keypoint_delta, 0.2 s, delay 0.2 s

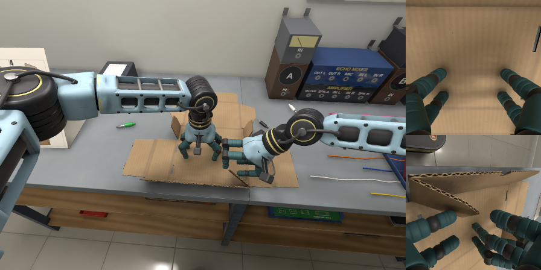R 72 461 279, -63 78 5, -78 -63 6, 37, tips 18 -26 111, 19 27 111, -19 26 110, -19 -26 110. L -7 498 352, 0 100 0, -100 0 8, 72, tips 19 44 131, 19 -44 131, -19 -45 131, -19 44 131. Base. Head 4 50. Camera 514, 0 76 65, 100 0 0

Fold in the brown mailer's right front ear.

R501501501499499500499499500i500500500m500501500r500499500 L500511500496501500505501499t500499501i500494500m500501500r500501500 B500500500
